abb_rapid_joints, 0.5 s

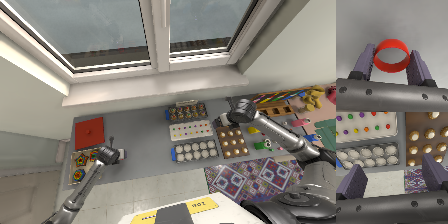R joints 1 60 -19 133 57 -98 46, 320 -341 236, 0 0 -100, 0 -100 0, 94. L joints -9 41 -29 116 29 -85 35, 284 280 51, 0 0 -100, -5 -100 0, 55. Torso joints 496. Head -12 69. Camera 215 -12 839, 36 -7 -93, -20 -98 0
T_ROB_R: MoveAbsJ [1.4,60.1,-19.3,132.6,56.6,-98.3,45.7], vmax, fine, tool0;
T_ROB_R: g_MoveTo 94.0;
T_ROB_L: MoveAbsJ [-9.0,40.9,-29.5,115.6,29.0,-84.9,35.2], vmax, fine, tool0;
T_ROB_L: g_MoveTo 55.2;
Set_torso [495.8];
Set_head [-11.6,68.8];

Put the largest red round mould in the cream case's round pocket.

T_ROB_L: MoveAbsJ [-21.2,55.5,-18.7,116.8,39.6,-73.3,30.8], vmax, fine, tool0;
T_ROB_L: g_MoveTo 53.6;
Set_head [-11.7,68.7];
